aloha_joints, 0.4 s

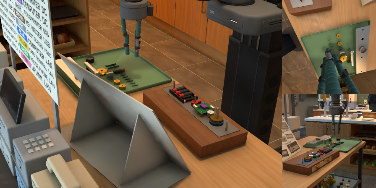R joints 7 -5 27 124 -8 33 -130, 522 -31 946, 0 0 -100, 87 49 0, 31. Torso joints 813. Camera 1228 1229 1567, -44 -75 -49, -86 50 1
[0.127, -0.092, 0.476, 2.167, -0.143, 0.574, -2.267, 0.24, 0.813]

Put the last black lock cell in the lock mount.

[0.255, -0.061, 0.653, 2.054, -0.144, 0.499, -2.402, 0.24, 0.813]
